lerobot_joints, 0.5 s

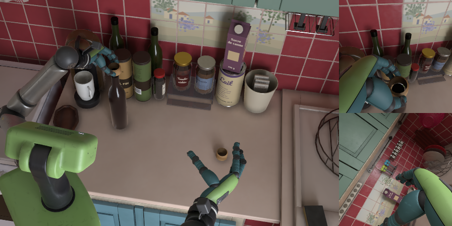R joints 56 53 -14 144 55 -65 135, 422 -117 571, 32 95 6, 95 -32 -5, 96, tips 15 -12 123, 21 106 124, 4 106 125, -13 107 122, -28 104 102. L joints -6 58 43 129 52 -93 76, 432 485 330, 50 -31 -81, -54 -84 -1, 39, tips 15 -17 124, 24 -71 125, 7 -70 126, -10 -42 59, -21 -40 54. Camera -9 -577 1495, 34 52 -78, 85 -52 2
{"right_j1.pos": 56.3, "right_j2.pos": 52.6, "right_j3.pos": -14.2, "right_j4.pos": 143.7, "right_j5.pos": 54.7, "right_j6.pos": -64.5, "right_j7.pos": 135.5, "right_grip.pos": 100, "right_thumb_x.pos": 14.9, "right_thumb_y.pos": -12.0, "right_thumb_z.pos": 123.1, "right_index_x.pos": 21.1, "right_index_y.pos": 105.6, "right_index_z.pos": 124.2, "right_middle_x.pos": 3.9, "right_middle_y.pos": 106.3, "right_middle_z.pos": 125.3, "right_ring_x.pos": -12.6, "right_ring_y.pos": 106.7, "right_ring_z.pos": 121.6, "right_little_x.pos": -28.2, "right_little_y.pos": 104.3, "right_little_z.pos": 102.2, "left_j1.pos": -6.4, "left_j2.pos": 57.5, "left_j3.pos": 43.1, "left_j4.pos": 128.9, "left_j5.pos": 51.5, "left_j6.pos": -93.0, "left_j7.pos": 76.5, "left_grip.pos": 41, "left_thumb_x.pos": 15.4, "left_thumb_y.pos": -16.6, "left_thumb_z.pos": 124.4, "left_index_x.pos": 24.2, "left_index_y.pos": -71.3, "left_index_z.pos": 125.4, "left_middle_x.pos": 6.7, "left_middle_y.pos": -70.1, "left_middle_z.pos": 125.7, "left_ring_x.pos": -10.2, "left_ring_y.pos": -41.6, "left_ring_z.pos": 59.3, "left_little_x.pos": -21.4, "left_little_y.pos": -40.4, "left_little_z.pos": 53.6}

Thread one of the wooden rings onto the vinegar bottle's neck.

{"right_j1.pos": 56.3, "right_j2.pos": 52.6, "right_j3.pos": -14.1, "right_j4.pos": 143.7, "right_j5.pos": 54.7, "right_j6.pos": -64.5, "right_j7.pos": 135.5, "right_grip.pos": 100, "right_thumb_x.pos": 14.9, "right_thumb_y.pos": -12.0, "right_thumb_z.pos": 123.1, "right_index_x.pos": 21.1, "right_index_y.pos": 105.6, "right_index_z.pos": 124.3, "right_middle_x.pos": 3.9, "right_middle_y.pos": 106.3, "right_middle_z.pos": 125.3, "right_ring_x.pos": -12.6, "right_ring_y.pos": 106.7, "right_ring_z.pos": 121.6, "right_little_x.pos": -28.2, "right_little_y.pos": 104.3, "right_little_z.pos": 102.2, "left_j1.pos": -12.2, "left_j2.pos": 50.6, "left_j3.pos": 41.3, "left_j4.pos": 129.8, "left_j5.pos": 45.2, "left_j6.pos": -86.8, "left_j7.pos": 73.6, "left_grip.pos": 25, "left_thumb_x.pos": 15.4, "left_thumb_y.pos": -23.0, "left_thumb_z.pos": 123.6, "left_index_x.pos": 23.9, "left_index_y.pos": -68.6, "left_index_z.pos": 125.0, "left_middle_x.pos": 6.5, "left_middle_y.pos": -65.6, "left_middle_z.pos": 124.7, "left_ring_x.pos": -9.5, "left_ring_y.pos": -41.2, "left_ring_z.pos": 59.7, "left_little_x.pos": -20.6, "left_little_y.pos": -40.1, "left_little_z.pos": 53.6}
